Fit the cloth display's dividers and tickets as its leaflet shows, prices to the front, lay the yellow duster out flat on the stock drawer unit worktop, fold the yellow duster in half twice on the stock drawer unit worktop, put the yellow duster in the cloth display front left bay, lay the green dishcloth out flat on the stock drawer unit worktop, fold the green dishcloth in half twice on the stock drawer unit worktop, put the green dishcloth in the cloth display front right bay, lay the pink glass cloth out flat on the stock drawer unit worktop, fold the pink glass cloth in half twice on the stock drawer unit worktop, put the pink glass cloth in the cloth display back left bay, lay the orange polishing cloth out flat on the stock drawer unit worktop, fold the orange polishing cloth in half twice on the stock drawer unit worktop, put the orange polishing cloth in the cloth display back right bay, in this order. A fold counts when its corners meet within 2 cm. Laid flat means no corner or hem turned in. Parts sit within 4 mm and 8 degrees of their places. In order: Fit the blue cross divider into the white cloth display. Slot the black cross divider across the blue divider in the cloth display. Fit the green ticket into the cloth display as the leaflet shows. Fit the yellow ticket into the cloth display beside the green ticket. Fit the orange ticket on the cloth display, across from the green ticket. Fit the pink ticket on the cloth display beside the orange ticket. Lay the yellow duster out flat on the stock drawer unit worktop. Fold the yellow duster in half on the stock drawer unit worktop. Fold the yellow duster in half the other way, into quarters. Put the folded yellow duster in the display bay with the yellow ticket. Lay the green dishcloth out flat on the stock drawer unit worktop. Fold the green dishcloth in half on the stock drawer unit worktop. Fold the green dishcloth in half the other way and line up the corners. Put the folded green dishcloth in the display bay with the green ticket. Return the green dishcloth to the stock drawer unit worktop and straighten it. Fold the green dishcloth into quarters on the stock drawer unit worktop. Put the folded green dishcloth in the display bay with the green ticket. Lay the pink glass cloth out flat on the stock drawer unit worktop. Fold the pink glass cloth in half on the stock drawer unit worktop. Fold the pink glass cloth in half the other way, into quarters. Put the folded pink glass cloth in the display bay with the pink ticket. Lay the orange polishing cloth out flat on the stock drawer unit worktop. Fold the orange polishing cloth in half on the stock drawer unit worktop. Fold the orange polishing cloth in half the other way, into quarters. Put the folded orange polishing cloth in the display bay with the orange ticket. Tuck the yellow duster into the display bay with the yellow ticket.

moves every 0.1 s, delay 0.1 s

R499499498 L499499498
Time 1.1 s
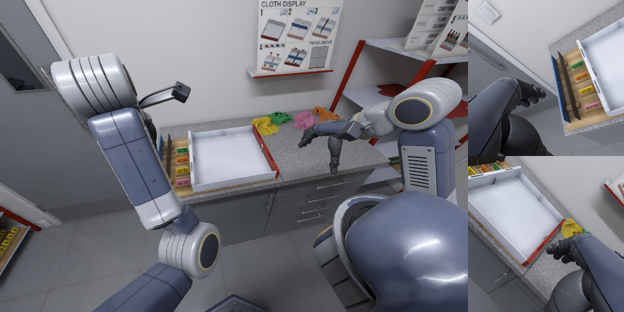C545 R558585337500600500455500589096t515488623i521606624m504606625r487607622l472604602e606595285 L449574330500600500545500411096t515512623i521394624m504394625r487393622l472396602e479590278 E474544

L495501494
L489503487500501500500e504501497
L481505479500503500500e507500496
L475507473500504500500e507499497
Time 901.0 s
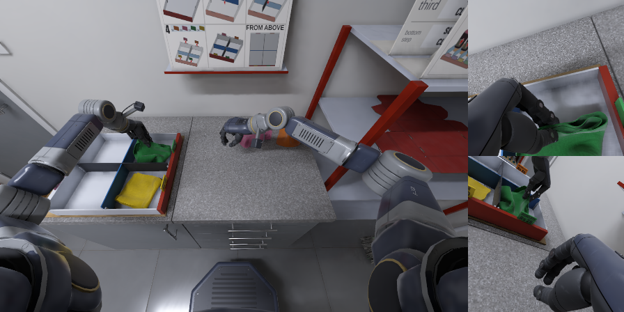C552 R495625363474596510412472538007t515536625i523558626m507557626r490540566l479539560e592585302 L409636373527595484529476408000t514464626i524450626m506448626r490457556l478458551e389585279 E500552

L501505510499500503500
L500505509500499503500
L500506508501499503500
L501507507501500502500
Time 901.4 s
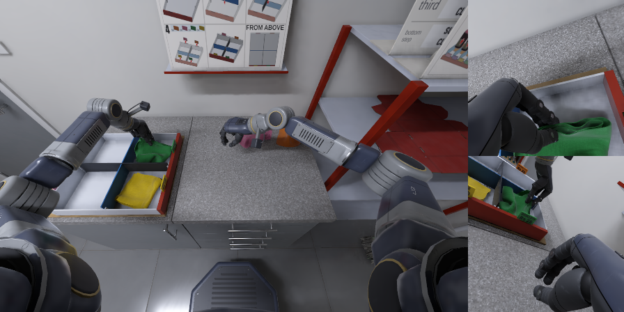C552 R495625363474596510412472538007t515536625i523558626m507557626r490540566l479539560e592585302 L409639377523596483531476408000t514464626i524450626m506448626r490457556l478458551e391585283 E500552

L501508508501500502500
L501508507501499503500
L501506505501499502500
L501503504501500501500
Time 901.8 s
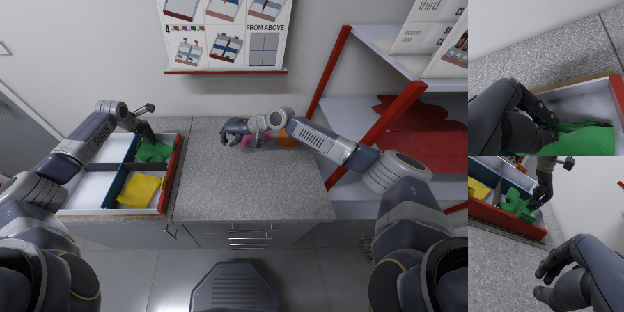C552 R495625363474596510412472538007t515536625i523558626m507557626r490540566l479539560e593585302 L409642381520597484532478408000t514464626i524450626m506448626r490457556l478458551e393585286 E500552

L501501501501500501500
hold
hold
hold
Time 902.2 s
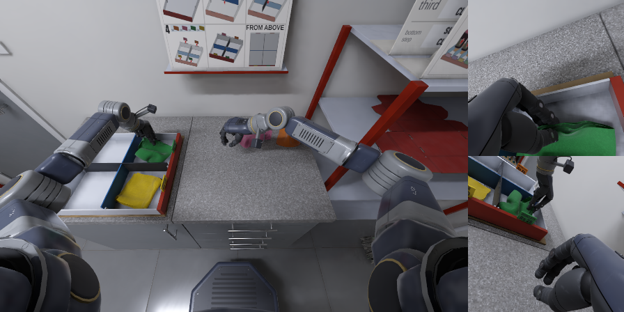C552 R495625363474596510412472538007t515536625i523558626m507557626r490540566l479539560e592585302 L409643382520597485532479408000t514464626i524450626m506448626r490457556l478458551e394586286 E500552

hold
hold
hold
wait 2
L501493496500500499500
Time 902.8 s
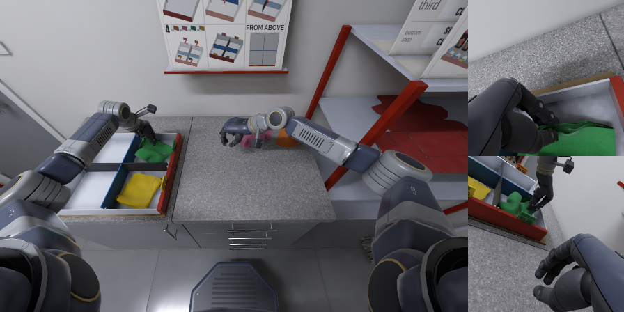C552 R495625363474596510412472538007t515536625i523558626m507557626r490540566l479539560e592585302 L409643382520597485532479408000t514464626i524450626m506448626r490457556l478458551e394586286 E500552

R500499498501500501500 L501487493500500497500e495495496
R500499498501500503500 L501481490501501495500e492494493
R501499498502500503500 L503478488501501494500
R501499498502499502500 L502476486501500494500
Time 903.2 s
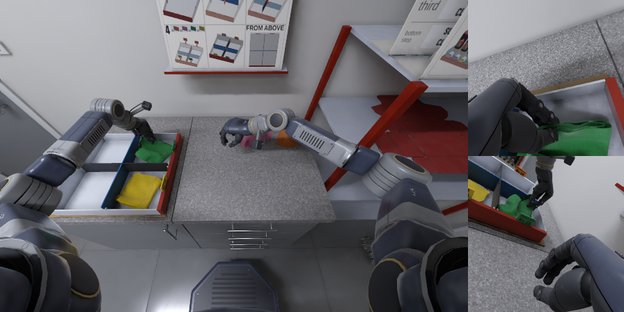C552 R494625363471595512412469537007t515536625i523558626m507557626r490540566l479539560e593587301 L410636378526596486530478407000t514464626i524450626m506448626r490457556l478458551e391584282 E500552

R500499498501499502500 L502476486501501494500
R501499499501500503500 L502476485501501495500
R501498500501500503500 L502476485501500495500
R500498499501499502500 L502476484500500494500
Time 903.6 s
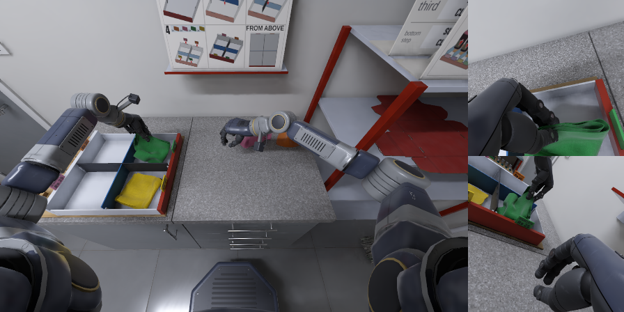C552 R494625363468594513413465536007t515536625i523558626m507557626r490540566l479539560e593590299 L411626372533593488528478407000t514464626i524450626m506448626r490457556l478458551e387584276 E500552

R500499499501499502500 L502477485500501494500e493494491
R500499499501500502500 L503477485501501494500
R501498499501500502500 L503477485501501494500
R501498498501499502500 L503478484501500495500
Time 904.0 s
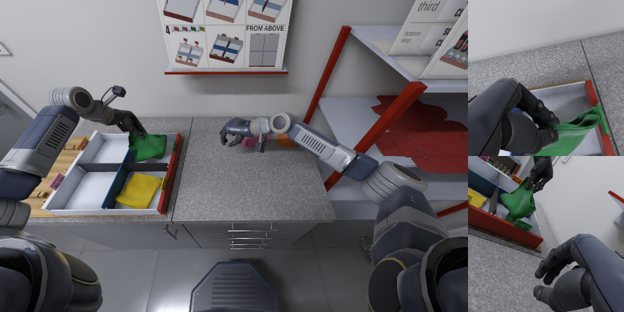C552 R494625363465593514414462535007t515536625i523558626m507557626r490540566l479539560e593591298 L412616366542590488525476406000t514464626i524450626m506448626r490457556l478458551e384583271 E500552

R500499498501499503500 L502480482501500495500
R500499499501499503500 L502485478500501495500
R500499499502499503500 L502490475500501495500e494504481
R500499498501498503500 L502492474501501495500e495506479
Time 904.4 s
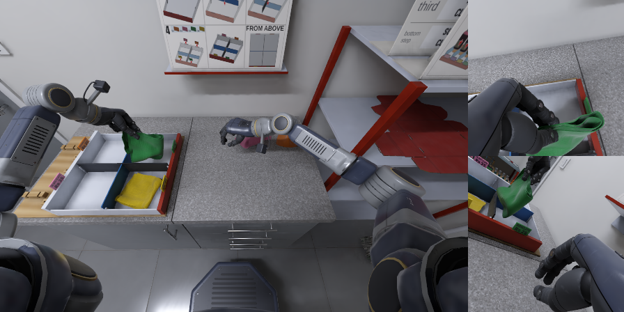C552 R493624363461591515415458533007t515536625i523558626m507557626r490540566l479539560e593594297 L412609357548587489523476406000t514464626i524450626m506448626r490457556l478458551e381584264 E500552

R500499498501498503500 L502493473501500495500e497508479
R501499499501499503500 L502496474501500495500e499510479
R501499499501499503500 L502501476501500495500
L501505483
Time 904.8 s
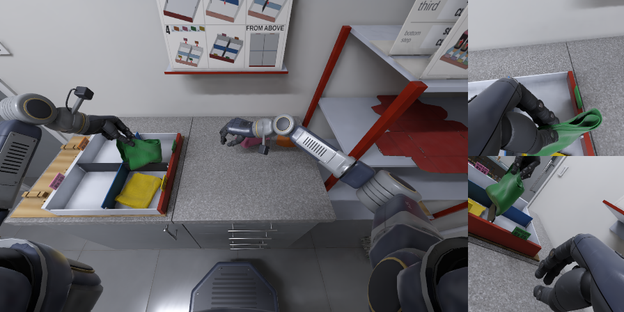C552 R493624363457589515416454530007t515536625i523558626m507557626r490540566l479539560e592597295 L413608347554584491521476405000t514464626i524450626m506448626r490457556l478458551e381589253 E500552

R501500499501500501500 L501507489500500498500
R501500499 L501505495500500498500
hold
hold
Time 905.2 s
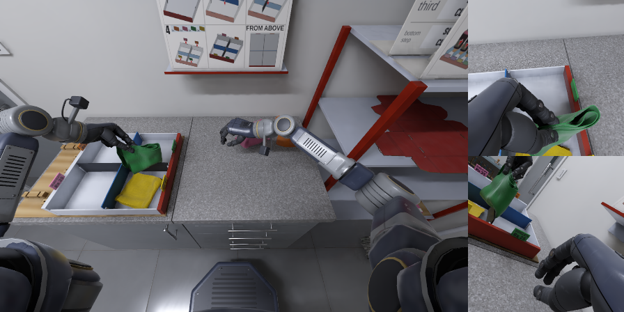C552 R493624363456588516417453530007t515536625i523558626m507557626r490540566l479539560e592598295 L414610344556582491521476405000t514464626i524450626m506448626r490457556l478458551e382592250 E500552

hold
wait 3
L501496497
L500493495500501501500
L500489494
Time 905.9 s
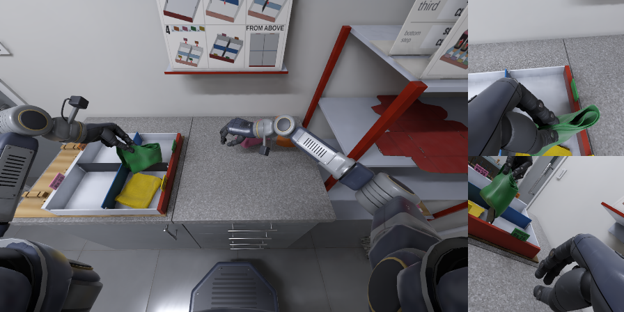C552 R493624363456588516417453530007t515536625i523558626m507557626r490540566l479539560e592598295 L414610344556582491521476405000t514465626i524450626m506448626r490457556l478458551e381591250 E500552

L500486493500501501500
L500488492500501501500
L499492492500501501500
L499500491499501501500
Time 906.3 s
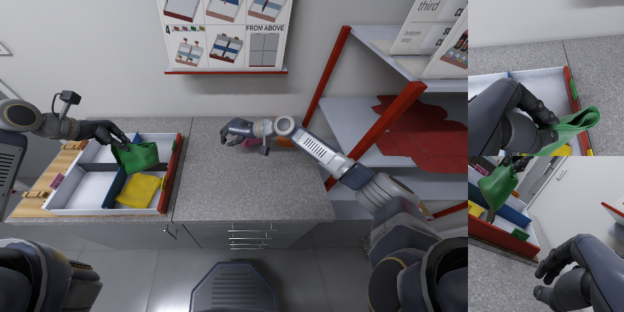C552 R493624363456588516417453530007t515536625i523558626m507557626r490540566l479539560e592598295 L413605341555583490519476405000t514465626i524450626m506448626r490457556l478458551e380589249 E500552

L498507491
L498512493499500501500e501503493
L498513496499500502500
L498513499499500502500
